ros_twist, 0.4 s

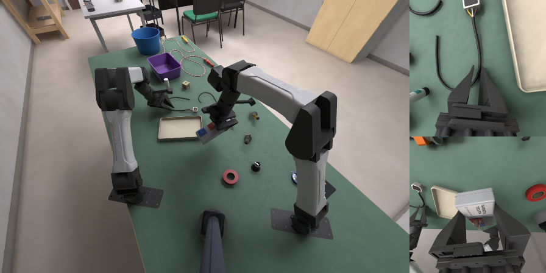R 366 11 918, -8 27 -96, -73 -67 -13, 60. L 521 291 818, 18 -45 -87, -94 18 -29, 16. Camera -87 12 1436, 59 10 -81, 16 -99 0

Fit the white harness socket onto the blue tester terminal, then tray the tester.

right_twist: {linear: {x: 0.000, y: 0.000, z: 0.000}, angular: {x: 0.00, y: 0.00, z: 0.00}}
right_gripper: {position: 0.050}
left_twist: {linear: {x: -0.003, y: -0.003, z: 0.009}, angular: {x: -0.01, y: 0.05, z: 0.03}}
left_gripper: {position: 0.028}
